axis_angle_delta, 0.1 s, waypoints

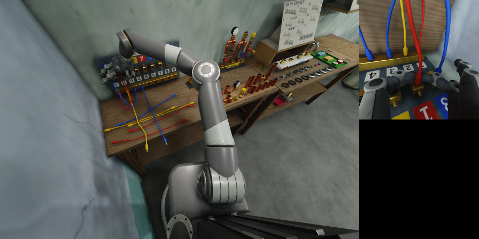R 709 442 172, 18 48 -86, -34 85 41, 7, tips 0 -18 156, 30 95 177, 0 13 158, -30 95 176. Base. Camera 8 147 691, 56 -6 -83, -11 -99 0

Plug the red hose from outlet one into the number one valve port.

position: 0.1 0.0 0.1; rotation: 0.17 -0.16 -0.97 0.4; gripper: 0.0; thumb: 0.0 0.0 0.1; index: 0.0 0.0 0.0; middle: 0.0 -0.1 0.0; ring: 0.0 0.0 0.0
base: 0.0 0.0 0.0
